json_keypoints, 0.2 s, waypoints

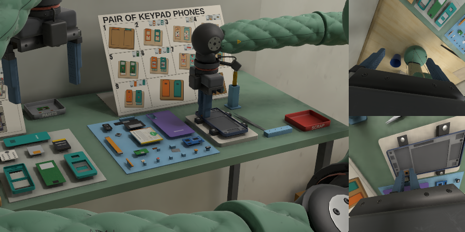R 652 -266 35, 0 0 -100, -92 39 0, 14. L 550 328 302, 0 0 -100, 0 -100 0, 110. Camera -111 798 604, 58 -71 -41, -77 -64 3
{"right": {"points": [652.1, -265.9, 154.6, 667.6, -272.6, 34.6, 636.0, -259.2, 34.7]}, "left": {"points": [550.2, 327.6, 422.2, 550.0, 262.7, 302.2, 549.9, 392.7, 302.3]}}

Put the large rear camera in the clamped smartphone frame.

{"right": {"points": [652.6, -266.8, 159.3, 661.4, -270.8, 39.3, 642.8, -262.9, 39.3]}, "left": {"points": [550.1, 327.5, 422.2, 550.0, 262.6, 302.1, 549.9, 392.6, 302.3]}}
